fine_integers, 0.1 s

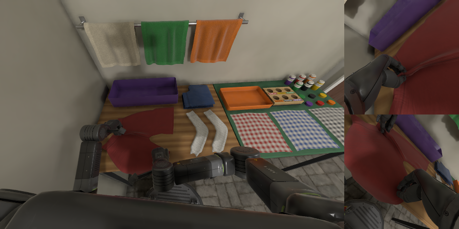R 240 93 797, 0 0 -100, 95 33 0, 3, tips 15 38 124, 21 56 125, 4 56 125, -12 56 122, -28 59 109. L 381 341 799, 1 0 -100, -99 -15 -1, 0, tips 15 -41 123, 26 -54 126, 4 -56 126, -13 -48 122, -28 -50 109. Base. Head 5 52. Camera 72 8 1419, 60 5 -80, 9 -100 0
24015,9268,79721,18245,25564,70,263,1516,3806,12449,2092,5563,12540,388,5574,12494,-1240,5632,12158,-2799,5878,10928,38055,34111,79892,-23824,20438,-99,0,1506,-4099,12329,2572,-5394,12566,430,-5626,12592,-1300,-4848,12160,-2796,-4987,10895,0,0,0,874,9055

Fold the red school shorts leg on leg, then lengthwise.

23999,9264,79615,18244,25572,78,302,1486,3739,12474,2076,5589,12516,386,5567,12516,-1240,5698,12155,-2790,5954,10930,38062,34102,79844,-23842,20440,-85,0,1920,-7208,10714,1906,-3505,11669,481,-4458,12038,-1292,-4804,12143,-2787,-4983,10895,-6,-19,-1,878,9046
